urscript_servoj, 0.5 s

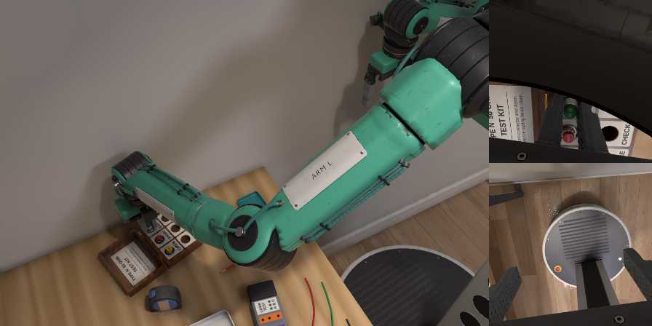R joints 41 9 -73 119 47 -115 92, 345 47 263, 0 0 -100, 0 -100 0, 110. L joints 7 51 -12 65 55 -73 -13, 465 654 43, 1 0 -100, 0 -100 0, 15. Torso joints 843. Camera -214 807 1085, 53 -34 -78, -55 -84 -1
servoj([0.7173, 0.1619, -1.2667, 2.0704, 0.8239, -2.0131, 1.5989]) # right
rq_move(0) # right
servoj([0.1286, 0.8908, -0.2049, 1.1378, 0.9538, -1.2670, -0.2216]) # left
rq_move(221) # left
set_torso([0.843])

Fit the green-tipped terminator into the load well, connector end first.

servoj([0.1354, 0.8824, -0.2094, 1.1197, 0.9494, -1.2573, -0.2304]) # left
rq_move(255) # left
